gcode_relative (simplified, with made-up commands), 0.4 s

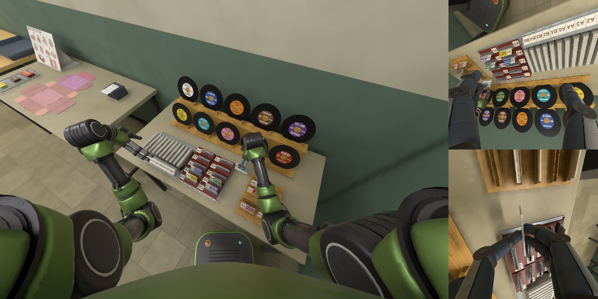R 495 -111 121, -26 24 -93, -82 46 35, 0, tips 0 -9 145, 12 7 147, -12 7 147. L 502 362 315, 16 -42 -89, 82 56 -12, 126, tips 0 75 145, 12 -74 147, -12 -74 147. Base. Camera 105 0 878, 56 -1 -83, -2 -100 0

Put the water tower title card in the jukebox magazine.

T1 G91 G1 X27.3 Y90.3 Z-1.3 A1.1 B2.2 C0.1 S0.0
T2 G91 G1 X0.0 Y0.4 Z-0.1
